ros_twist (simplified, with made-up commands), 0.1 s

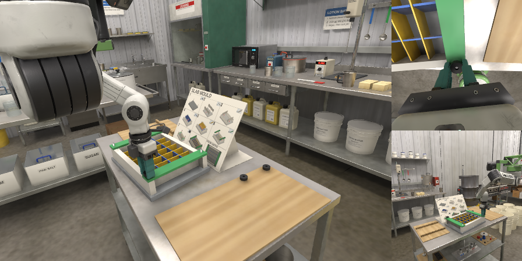R 508 241 106, 0 0 -100, 21 -98 0, 28. Base. Camera 331 -412 526, 46 79 -39, 85 -53 -7

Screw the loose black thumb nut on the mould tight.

twist: {linear: {x: 0.000, y: 0.000, z: 0.000}, angular: {x: 0.00, y: 0.00, z: 0.03}}
gripper: {position: 0.043}
cmd_vel: {linear: {x: 0.000, y: 0.000}, angular: {z: 0.00}}
